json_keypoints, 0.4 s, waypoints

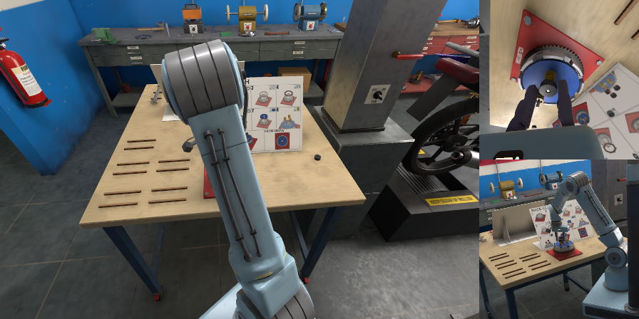R 495 -177 107, 0 0 -100, 99 12 0, 34. Head -40 42. Camera 4 130 610, 57 -48 -67, -64 -76 0
{"arm": {"points": [494.2, -176.8, 226.7, 467.7, -180.0, 106.6, 521.6, -173.6, 106.8]}, "head": [-0.700, 0.732]}

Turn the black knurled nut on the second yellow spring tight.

{"arm": {"points": [485.8, -164.2, 226.8, 473.4, -188.4, 106.8, 499.6, -140.9, 106.8]}, "head": [-0.697, 0.733]}
